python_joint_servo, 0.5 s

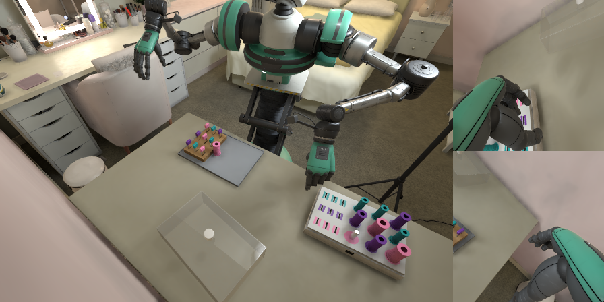R joints -4 63 48 129 74 -98 18, 382 -404 307, 0 0 -100, 100 0 0, 96, tips 15 -12 123, 21 106 124, 4 106 125, -13 107 122, -28 104 102. L joints 79 67 -80 114 48 -68 64, 531 264 128, -2 1 -100, -99 -17 2, 27, tips 15 -17 124, 15 -76 125, 7 -43 74, -10 -41 65, -21 -40 58. Torso joints 235. Base. Camera 1023 209 719, -62 -30 -73, -42 91 -2
right.servo_j([-0.069, 1.106, 0.840, 2.252, 1.296, -1.709, 0.311])
right.gripper.move(0.096)
right.move_thumb(0.015, -0.012, 0.123)
right.move_index(0.021, 0.106, 0.124)
right.move_middle(0.004, 0.106, 0.125)
right.move_ring(-0.013, 0.107, 0.122)
right.move_little(-0.028, 0.104, 0.102)
left.servo_j([1.371, 1.170, -1.392, 1.991, 0.838, -1.189, 1.110])
left.gripper.move(0.027)
left.move_thumb(0.015, -0.017, 0.124)
left.move_index(0.015, -0.076, 0.125)
left.move_middle(0.007, -0.043, 0.074)
left.move_ring(-0.010, -0.041, 0.065)
left.move_little(-0.021, -0.040, 0.058)
torso.move(0.235)
base.move(0.000, 0.000, 0.000)

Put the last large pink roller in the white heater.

left.servo_j([1.383, 0.948, -1.440, 2.072, 0.771, -1.270, 1.169])
left.move_thumb(0.015, -0.018, 0.124)
left.move_index(0.015, -0.075, 0.125)
left.move_ring(-0.010, -0.040, 0.066)
left.move_little(-0.021, -0.040, 0.059)
